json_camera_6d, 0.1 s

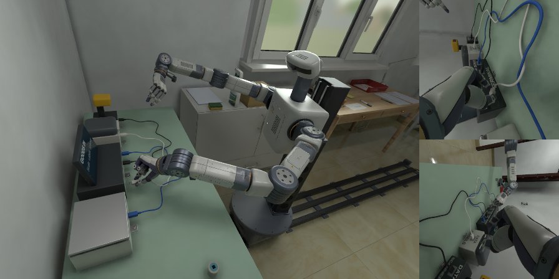R -289 -186 1009, -63 77 3, 61 52 -60, 17, tips 15 24 124, 15 69 125, 7 43 74, -10 40 66, -21 40 59. L -261 149 750, -73 67 15, 38 58 -72, 3, tips 16 -35 124, 15 -61 126, 7 -45 62, -10 -43 56, -22 -42 50. Base. Camera 638, 11 -81 -58
{"right": {"position": [-0.289, -0.186, 1.009], "rotation": [0.479, 0.367, 0.798, 0.607, 0.518, -0.603], "gripper": 0.017, "thumb": [0.015, 0.024, 0.124], "index": [0.015, 0.069, 0.125], "middle": [0.007, 0.043, 0.074], "ring": [-0.010, 0.040, 0.066], "little": [-0.021, 0.040, 0.059]}, "left": {"position": [-0.261, 0.149, 0.750], "rotation": [0.569, 0.470, 0.675, 0.378, 0.579, -0.722], "gripper": 0.003, "thumb": [0.016, -0.035, 0.124], "index": [0.015, -0.061, 0.126], "middle": [0.007, -0.045, 0.062], "ring": [-0.010, -0.043, 0.056], "little": [-0.022, -0.042, 0.050]}, "base": [0.000, 0.000, 0.000]}

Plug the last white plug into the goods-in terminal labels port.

{"right": {"position": [-0.289, -0.186, 1.009], "rotation": [0.479, 0.367, 0.798, 0.607, 0.518, -0.603], "gripper": 0.017, "thumb": [0.015, 0.024, 0.124], "index": [0.015, 0.069, 0.126], "middle": [0.007, 0.044, 0.074], "ring": [-0.010, 0.040, 0.066], "little": [-0.021, 0.040, 0.059]}, "left": {"position": [-0.271, 0.150, 0.745], "rotation": [0.572, 0.464, 0.677, 0.378, 0.583, -0.719], "gripper": 0.000, "thumb": [0.017, -0.044, 0.121], "index": [0.017, -0.051, 0.123], "middle": [0.007, -0.045, 0.063], "ring": [-0.010, -0.042, 0.056], "little": [-0.022, -0.042, 0.050]}, "base": [0.000, 0.000, 0.000]}
